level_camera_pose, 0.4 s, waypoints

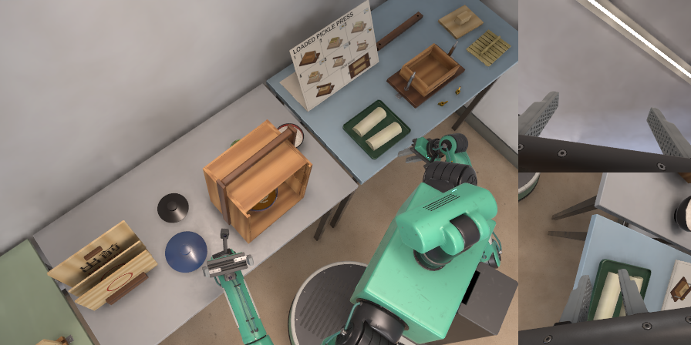R 556 1595 757, -52 84 17, -78 -54 32, 34. L -70 1285 277, 12 -95 -28, -96 -4 -26, 110. Base. Camera 1765, 1 92 40, 100 -1 0
R639899439448584517422446532034 L483821319512405472404496474110 B500500500

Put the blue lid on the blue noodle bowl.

L477839324470408476405529508095
